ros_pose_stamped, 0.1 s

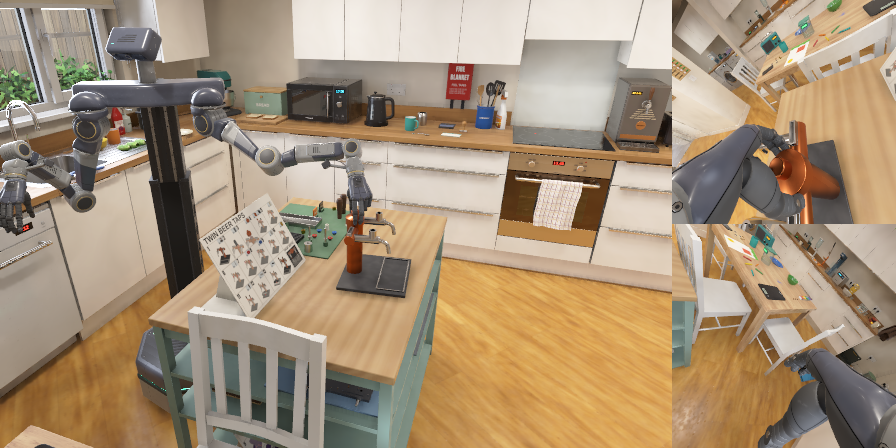R 330 -404 256, 0 0 -100, 100 0 0, 96, tips 15 -12 123, 21 106 124, 4 106 125, -13 107 122, -28 104 102. L 464 688 230, 0 0 -100, -100 0 0, 63, tips 17 -7 124, 24 -85 126, 6 -85 125, -10 -42 56, -22 -42 51. Base. Camera 1889 331 877, -89 18 -42, 20 98 0
right_pose: {position: {x: 0.3302, y: -0.4041, z: 0.2558}, orientation: {x: -0.707, y: -0.707, z: 0.001, w: 0.001}}
right_gripper: {position: 0.0960}
right_thumb: {thumb_x: 0.0150, thumb_y: -0.0120, thumb_z: 0.1231}
right_index: {index_x: 0.0211, index_y: 0.1056, index_z: 0.1242}
right_middle: {middle_x: 0.0040, middle_y: 0.1063, middle_z: 0.1253}
right_ring: {ring_x: -0.0125, ring_y: 0.1067, ring_z: 0.1216}
right_little: {little_x: -0.0281, little_y: 0.1043, little_z: 0.1022}
left_pose: {position: {x: 0.4638, y: 0.6875, z: 0.2304}, orientation: {x: 0.706, y: -0.708, z: -0.001, w: 0.001}}
left_gripper: {position: 0.0634}
left_thumb: {thumb_x: 0.0168, thumb_y: -0.0065, thumb_z: 0.1244}
left_index: {index_x: 0.0242, index_y: -0.0849, index_z: 0.1256}
left_middle: {middle_x: 0.0064, middle_y: -0.0850, middle_z: 0.1252}
left_ring: {ring_x: -0.0099, ring_y: -0.0422, ring_z: 0.0562}
left_little: {little_x: -0.0216, little_y: -0.0416, little_z: 0.0509}
base: {forward: 0.0000, left: 0.0000, turn_left: 0.000}

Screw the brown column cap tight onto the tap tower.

right_pose: {position: {x: 0.3301, y: -0.4039, z: 0.2558}, orientation: {x: -0.707, y: -0.707, z: 0.000, w: 0.001}}
left_pose: {position: {x: 0.4634, y: 0.6875, z: 0.2301}, orientation: {x: 0.706, y: -0.708, z: -0.002, w: 0.002}}
left_gripper: {position: 0.0700}
left_thumb: {thumb_x: 0.0163, thumb_y: -0.0026, thumb_z: 0.1244}
left_index: {index_x: 0.0242, index_y: -0.0899, index_z: 0.1251}
left_middle: {middle_x: 0.0064, middle_y: -0.0901, middle_z: 0.1252}
left_ring: {ring_x: -0.0104, ring_y: -0.0418, ring_z: 0.0568}
left_little: {little_x: -0.0209, little_y: -0.0409, little_z: 0.0515}
base: {forward: -0.0001, left: 0.0000, turn_left: 0.000}
